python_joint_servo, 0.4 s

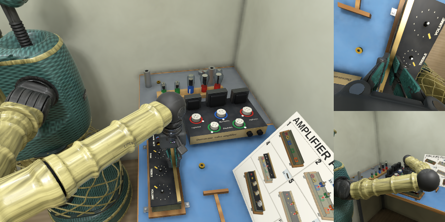R joints 149 72 34 123 -76 -83 -47, 567 -416 78, 0 0 -100, -100 2 0, 12. Torso joints 512. Base. Camera 526 -875 685, 5 76 -64, 99 -11 -5
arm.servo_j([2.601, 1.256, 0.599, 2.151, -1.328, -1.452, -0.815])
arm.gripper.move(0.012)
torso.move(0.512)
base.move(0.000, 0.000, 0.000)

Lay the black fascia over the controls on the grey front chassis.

arm.servo_j([2.585, 1.254, 0.587, 2.155, -1.344, -1.429, -0.811])
arm.gripper.move(0.000)
